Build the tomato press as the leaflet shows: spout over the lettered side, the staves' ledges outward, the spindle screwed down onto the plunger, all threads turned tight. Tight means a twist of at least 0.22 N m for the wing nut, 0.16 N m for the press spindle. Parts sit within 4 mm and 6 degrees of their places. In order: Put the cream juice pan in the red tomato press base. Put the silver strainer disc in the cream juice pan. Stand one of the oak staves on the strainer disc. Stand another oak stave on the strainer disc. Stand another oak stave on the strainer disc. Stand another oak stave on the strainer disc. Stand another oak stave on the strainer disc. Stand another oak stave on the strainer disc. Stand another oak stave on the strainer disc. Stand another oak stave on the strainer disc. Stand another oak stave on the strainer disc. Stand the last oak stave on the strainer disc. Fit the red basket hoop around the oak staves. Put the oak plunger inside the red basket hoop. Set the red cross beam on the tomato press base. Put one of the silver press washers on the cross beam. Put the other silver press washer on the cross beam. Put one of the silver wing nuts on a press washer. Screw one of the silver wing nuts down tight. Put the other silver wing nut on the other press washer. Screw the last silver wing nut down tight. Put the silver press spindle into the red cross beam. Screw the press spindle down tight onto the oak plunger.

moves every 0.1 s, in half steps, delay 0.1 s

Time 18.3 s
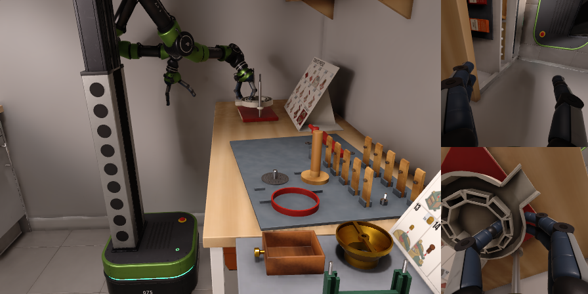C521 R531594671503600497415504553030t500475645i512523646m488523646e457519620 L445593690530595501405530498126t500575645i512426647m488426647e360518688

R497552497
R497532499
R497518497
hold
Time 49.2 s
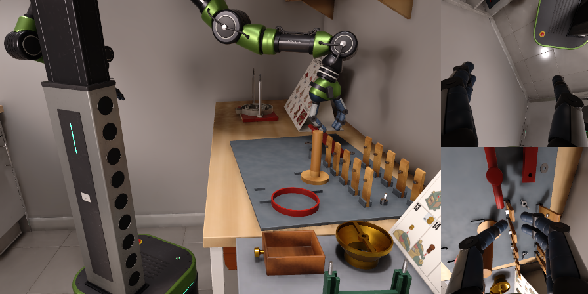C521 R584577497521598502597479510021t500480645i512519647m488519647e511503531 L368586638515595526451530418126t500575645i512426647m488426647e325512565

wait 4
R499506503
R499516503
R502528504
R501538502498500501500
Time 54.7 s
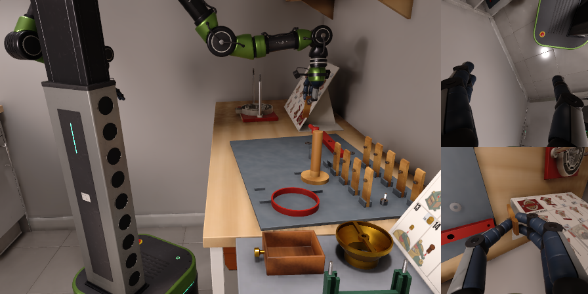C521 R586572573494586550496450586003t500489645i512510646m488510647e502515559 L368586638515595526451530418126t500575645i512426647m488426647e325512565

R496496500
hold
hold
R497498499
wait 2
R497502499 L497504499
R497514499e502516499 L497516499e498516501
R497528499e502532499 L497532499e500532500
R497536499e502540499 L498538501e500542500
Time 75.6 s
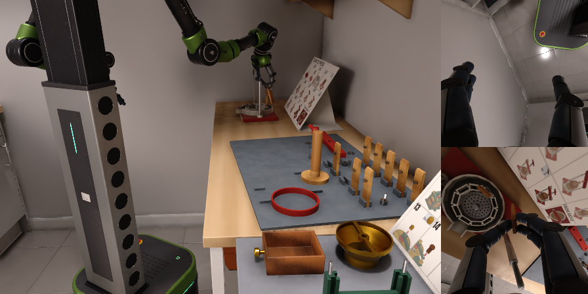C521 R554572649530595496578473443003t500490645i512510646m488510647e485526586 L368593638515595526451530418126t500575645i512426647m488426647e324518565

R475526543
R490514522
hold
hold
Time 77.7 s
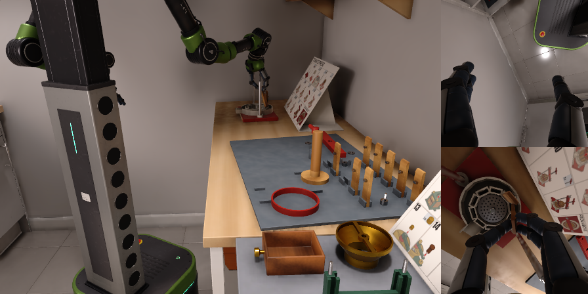C521 R549577656529596499581475447003t500489645i512510646m488510646e484525590 L368593638515595526451530418126t500575645i512426647m488426647e325518565

R496504502
R496502502
R494502500
hold
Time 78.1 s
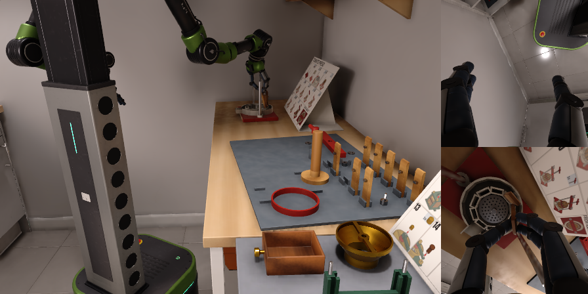C521 R549578657528596499581476447003t500489645i512510646m488510646e484525590 L368593638515595526451530418126t500575645i512426647m488426647e325518565

R495502498
R496502495
R495502493
R499500492
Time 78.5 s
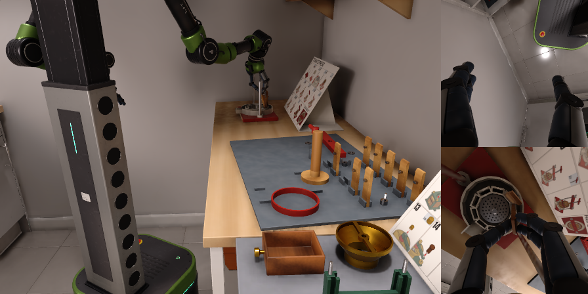C521 R548579656528596499581476447003t500489645i512510646m488510646e483525589 L368593638515595526451530418126t500575645i512426647m488426647e325518565

R504500494498502501500
R510502494496502502500
R509502496
R506502498496500502500
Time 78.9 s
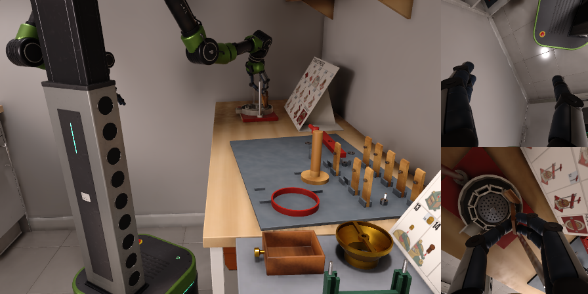C521 R549579656528596498581476447003t500490645i512510646m488510646e484525590 L368593638515595526451530418126t500575645i512426647m488426647e325518565

hold
hold
hold
R509502501493502505500
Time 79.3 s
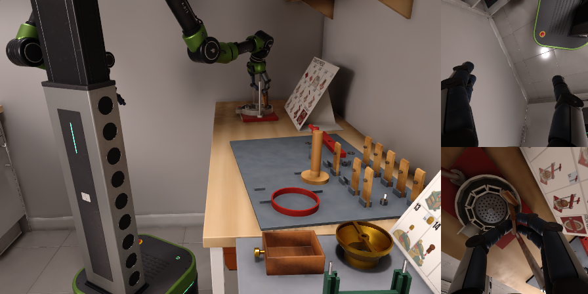C521 R550580656527596497581475447003t500490645i512510646m488510646e485524590 L368593638515595526451530418126t500575645i512426647m488426647e325518565

R519508505487504510500
R525512507485504511500
R519514505486504508500
R512512502
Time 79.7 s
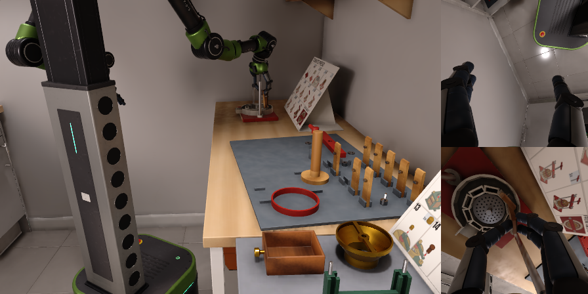C521 R552581656523597491581476447003t500490645i512510646m488510646e490520595 L368593638515595526451530418126t500575645i512426647m488426647e325518565

R504510498
hold
hold
hold
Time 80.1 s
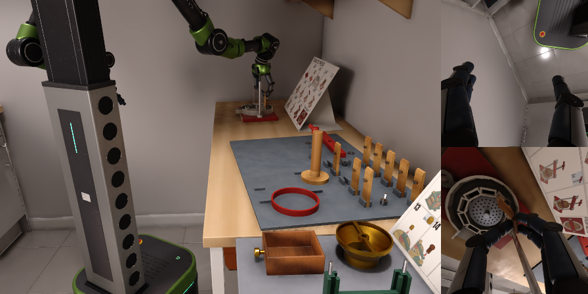C521 R554583657521597487581476447003t500490645i512510647m488510647e493517597 L368593638515595526451530418126t500575645i512426647m488426647e324518565

hold
Rt500506498i500493497m500492497
Rt500502499i500498499m500497499
Rt500499500i500501500m500501500
Rt500498500i500502500m500502500
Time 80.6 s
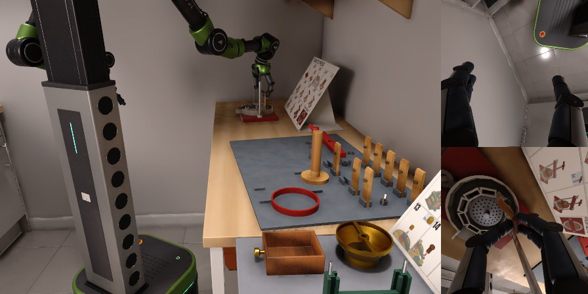C521 R554583657521597487581476447004t500490645i512511647m488511647e493517597 L368593638515595526451530418126t500575645i512426647m488426647e325518565

Rt500497500i500503500m500503500
Rt500496500i500504500m500504500
Rt500492501i500506500m500506500
Rt500494501
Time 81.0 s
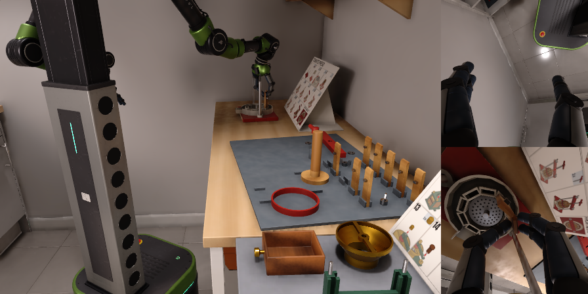C521 R554583656521597487581475447011t500486645i512515647m488515647e492517597 L368593638515595526451530418126t500575645i512426647m488426647e325518565

hold
Rt500498500
R497496499
R497488499
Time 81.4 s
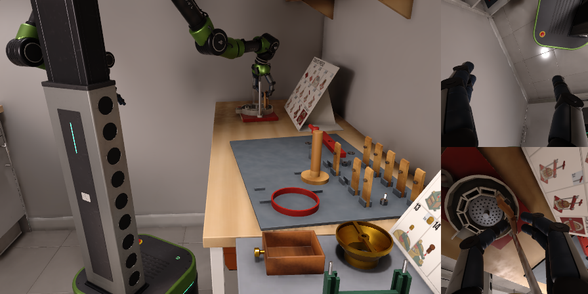C521 R554583656521597487581475447021t500481645i512518647m488519647e492517597 L368593638515595526451530418126t500575645i512426647m488426647e324518565

R497476499
R499464498
R501460493500502500500
R510466472502512499500
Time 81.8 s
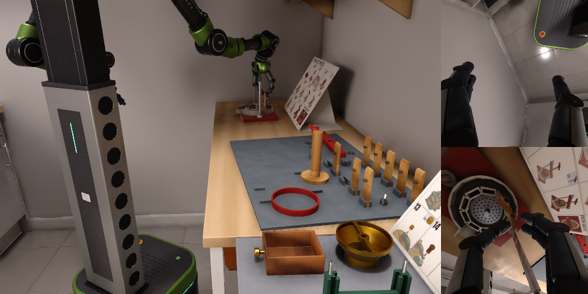C521 R554578656521597487581475447021t500480645i512519647m488519647e492518597 L368593638515595526451530418126t500575645i512426647m488426647e324518565

R519476442502524499500
R535482403504542498500
R547482370506554500500
R555480347508564499500
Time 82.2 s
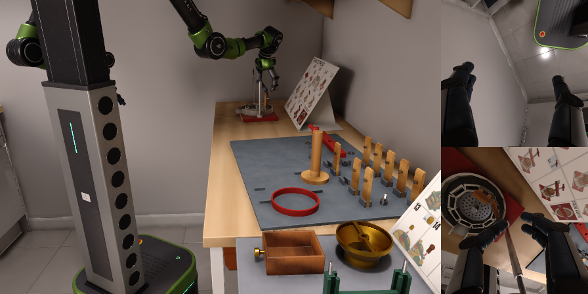C521 R559575643519597485568476431021t500480645i512519647m488519647e491522588 L368593638515595526451530418126t500575645i512426647m488426647e324518565

R556480338508568499500
R557480335506570498500
R555480336506570498500
R555480336506570498500
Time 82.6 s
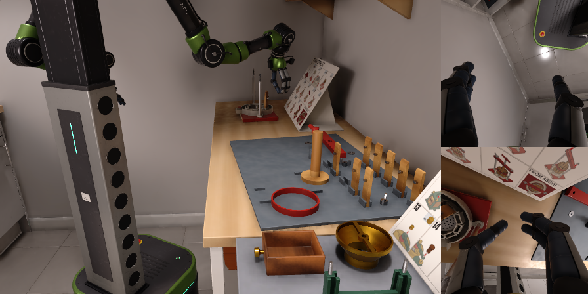C521 R568572618513598484539480410021t500480645i512519647m488519647e490526578 L368593638515595526451530418126t500575645i512426647m488426647e325518565

R555480336507570497500
R555480336507572497500
R557480335506570498500
R557478335506570498500
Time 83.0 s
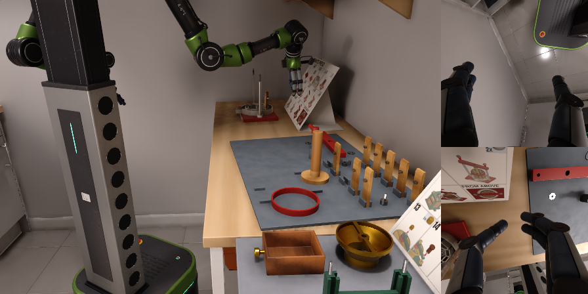C521 R578569590507598484498484401021t500480645i512519647m488519647e490528567 L368593638515595526451530418126t500575645i512426647m488426647e325518565

R557478335506570498500
R555480336506570498500
R555480336506570498500
R556480338507570497500
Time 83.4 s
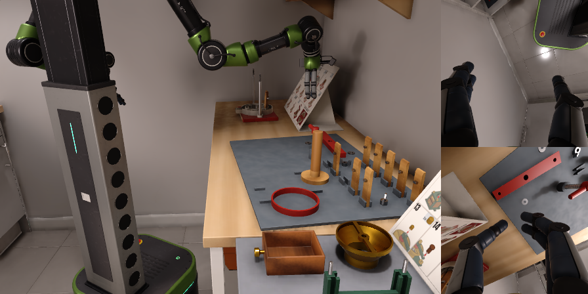C521 R588566561501599486458488410021t500480645i512519647m488519647e494526558 L368593638515595526451530418126t500575645i512426647m488426647e325518565

R555478336507570497500
R555478336507570497500
R557478335506570498500
R557480335506570498500
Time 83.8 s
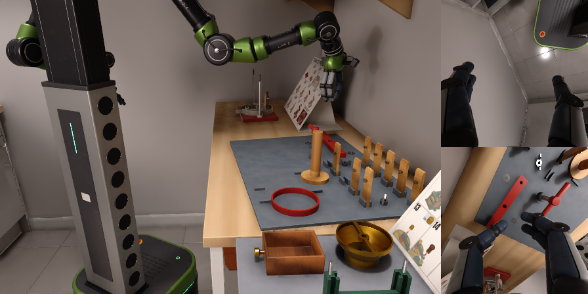C521 R599562529497600492421493439021t500480645i512519647m488519647e504518544 L368593638515595526451530418126t500575645i512426647m488426647e325518565

R556480338506570498500
R554480343506568498500
R549480354505562496500
R538482384503548497500
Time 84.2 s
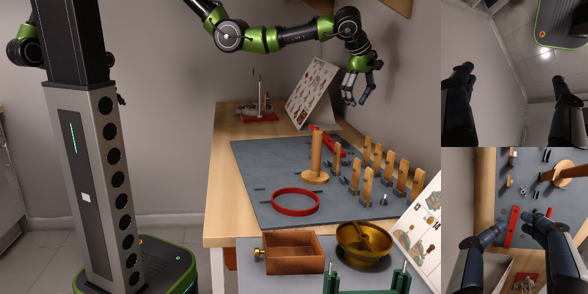C521 R608560505495600498404495471021t500480645i512519647m488519647e512509535 L368593638515595526451530418126t500575645i512426647m488426647e325518565

R524486418501534497500
R511490459499520498500
hold
R499496498
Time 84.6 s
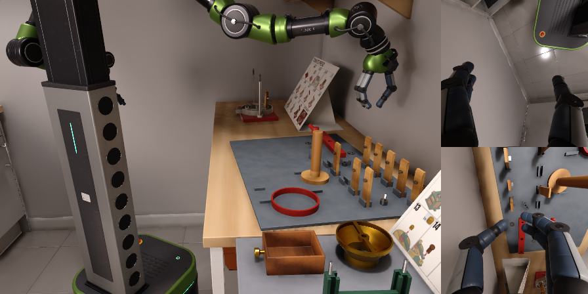C521 R612558491496600500400496491021t500480645i512519647m488519647e518499526 L368593638515595526451530418126t500575645i512426647m488426647e325518565

hold
hold
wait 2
R499498503
R500498504
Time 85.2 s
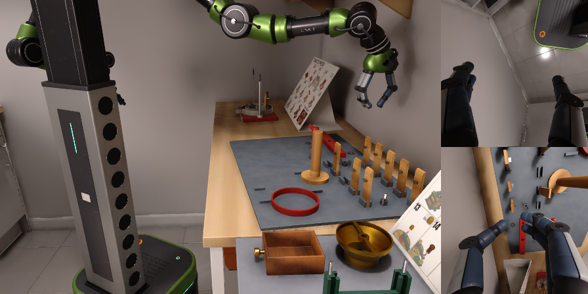C521 R612558491496600499400496491021t500480645i512519647m488519647e518499526 L368593638515595526451530418126t500575645i512426647m488426647e325518565

hold
hold
hold
hold
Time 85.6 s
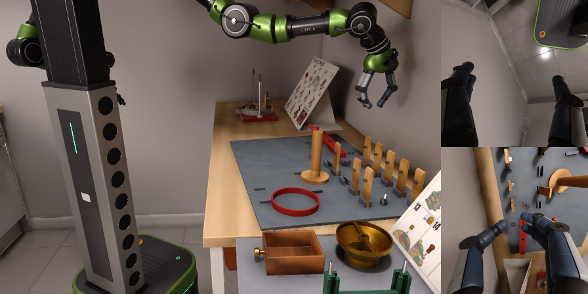C521 R613558491496600499400496491021t500480645i512519647m488519647e518499526 L368593638515595526451530418126t500575645i512426647m488426647e325518565

R496502502 L498504501
R496514502e501514497 L498516501e496516502
R496534502e501530497 L498536501e498534501
R498552501e503542497 L498554501e499548503
R498556501e503546497 L498558501e499552503
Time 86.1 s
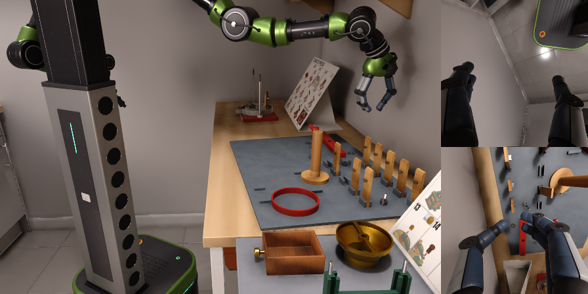C521 R612562492496600499400496491021t500480645i512519647m488519647e518501526 L368596638515595526451530418126t500575645i512426647m488426647e325520565

R498554501e503546497 L498556501e499552503
R498550501e501548497 L498554501e498550501
R498548501e501548497 L496552502e498550501
R498542501e501548497 L496546502e498550501
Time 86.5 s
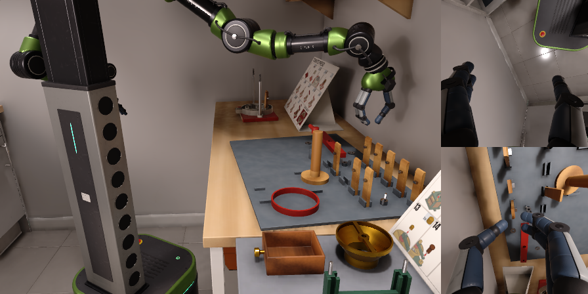C521 R613571491496600499400496491021t500480645i512519647m488519647e518509526 L368606638515595526451530418126t500575645i512426647m488426647e325529565

R496528502e501544497 L498530501e496544500
L498514501
L498504501
hold
